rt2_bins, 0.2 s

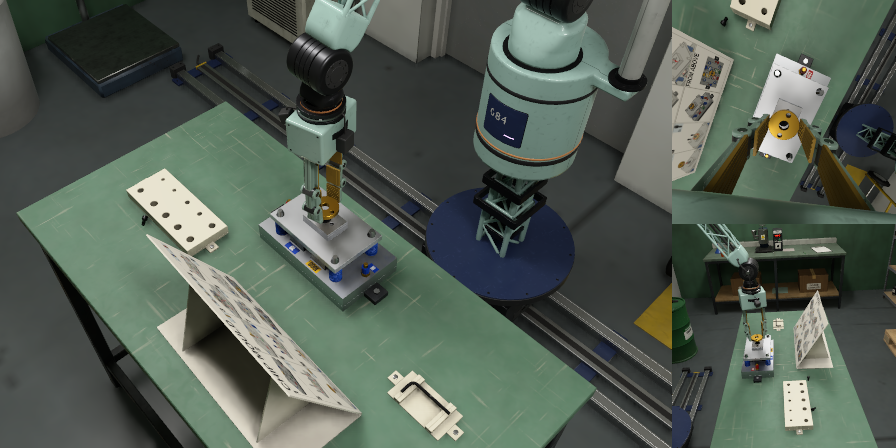R 760 -2 171, 0 0 -100, -97 -25 0, 58. Base. Camera 1390 741 1198, -44 -50 -75, -74 67 -1

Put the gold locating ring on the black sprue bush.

0 128 128 125 128 128 128 185 128 128 128
